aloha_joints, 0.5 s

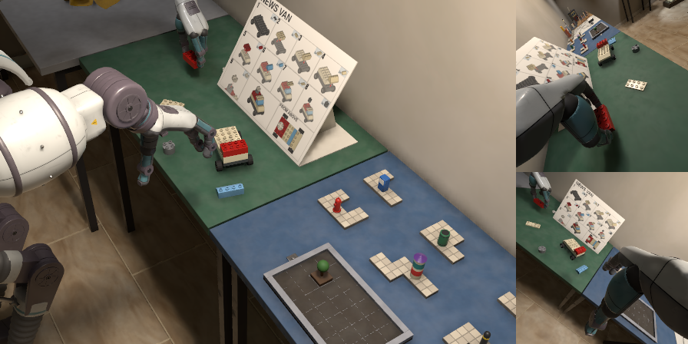R joints 105 140 -57 138 112 -53 4, 342 -531 246, 0 0 -100, 100 0 0, 119, tips 21 -14 152, 30 130 154, 6 130 155. L joints 118 31 -79 90 105 -69 -41, 757 -28 79, 0 3 -100, 9 100 3, 37, tips 21 -20 153, 21 -97 155, 9 -56 79. Torso joints 284. Camera -180 -1359 1103, 49 55 -67, 75 -66 2
[2.062, 0.544, -1.387, 1.566, 1.840, -1.201, -0.710, 0.31, 0.021, -0.020, 0.153, 0.021, -0.097, 0.155, 0.009, -0.056, 0.079, 1.826, 2.438, -1.002, 2.412, 1.956, -0.921, 0.067, 1.00, 0.021, -0.014, 0.152, 0.030, 0.130, 0.154, 0.006, 0.130, 0.155, 0.284]

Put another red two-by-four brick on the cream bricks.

[2.166, 0.425, -1.516, 1.805, 1.366, -1.010, 0.305, 0.18, 0.023, -0.041, 0.150, 0.024, -0.075, 0.151, 0.009, -0.056, 0.079, 1.826, 2.439, -1.001, 2.411, 1.956, -0.922, 0.066, 1.00, 0.021, -0.014, 0.152, 0.030, 0.130, 0.154, 0.006, 0.130, 0.155, 0.284]
